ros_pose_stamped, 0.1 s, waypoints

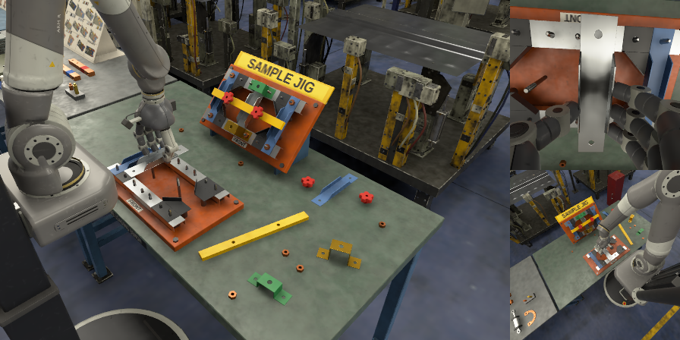R 376 84 135, 0 4 -100, 1 100 4, 36, tips 0 -31 175, 30 28 178, 0 28 178, -30 28 178. Base. Camera -128 -809 812, 57 56 -60, 71 -71 1
pose: {position: {x: 0.3761, y: 0.0840, z: 0.1347}, orientation: {x: 0.003, y: 1.000, z: 0.022, w: 0.001}}
gripper: {position: 0.0361}
thumb: {thumb_x: 0.0000, thumb_y: -0.0314, thumb_z: 0.1754}
index: {index_x: 0.0303, index_y: 0.0282, index_z: 0.1777}
middle: {middle_x: 0.0000, middle_y: 0.0279, middle_z: 0.1781}
ring: {ring_x: -0.0303, ring_y: 0.0275, ring_z: 0.1782}
base: {forward: 0.0000, left: 0.0000, turn_left: 0.000}

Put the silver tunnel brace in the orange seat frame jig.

pose: {position: {x: 0.3761, y: 0.0567, z: 0.1027}, orientation: {x: 0.009, y: 1.000, z: 0.017, w: 0.002}}
gripper: {position: 0.0224}
thumb: {thumb_x: 0.0000, thumb_y: -0.0086, thumb_z: 0.1672}
index: {index_x: 0.0303, index_y: 0.0157, index_z: 0.1744}
middle: {middle_x: 0.0000, middle_y: 0.0153, middle_z: 0.1747}
ring: {ring_x: -0.0303, ring_y: 0.0139, ring_z: 0.1746}
base: {forward: 0.0001, left: 0.0000, turn_left: -0.001}
